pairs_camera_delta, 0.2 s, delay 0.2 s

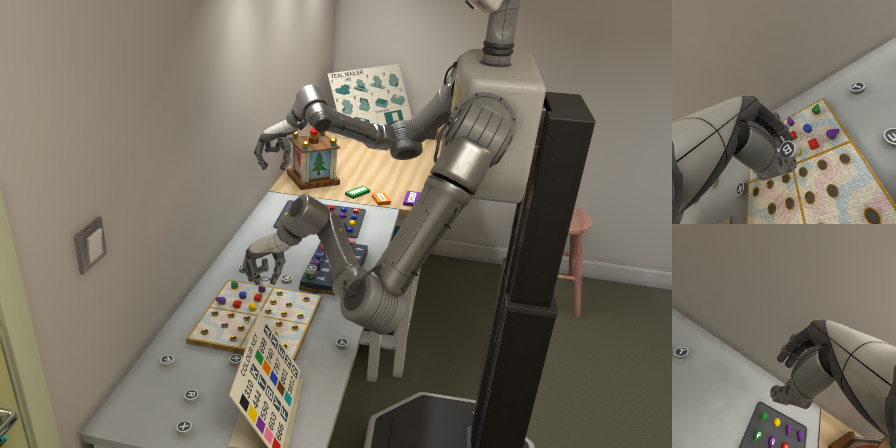R -190 -179 1885, -4 88 47, -98 -13 14, 39, tips 14 23 134, 25 78 135, 7 78 136, -11 44 71. L -183 139 1595, -5 88 47, 100 8 -5, 23, tips 15 -30 134, 26 -69 136, 7 -68 135, -11 -47 60. Base. Camera 990, 4 -88 -47

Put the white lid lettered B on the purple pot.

R: position x=+0 y=+0 z=+0 grip=+1 thumb thumb_x=+0 thumb_y=+0 thumb_z=+0 index index_x=+0 index_y=+0 index_z=+0 middle middle_x=+0 middle_y=+1 middle_z=+0 ring ring_x=+0 ring_y=+0 ring_z=+0 | L: position x=+59 y=-45 z=+71 rotation rx=-0.3 ry=+3.4 rz=+1.5 grip=-15 thumb thumb_x=+0 thumb_y=-18 thumb_z=-5 index index_x=-1 index_y=+10 index_z=-3 middle middle_x=+0 middle_y=+9 middle_z=-3 ring ring_x=+0 ring_y=+0 ring_z=+0 | base forward=+0 left=+0 turn_left=+0.0
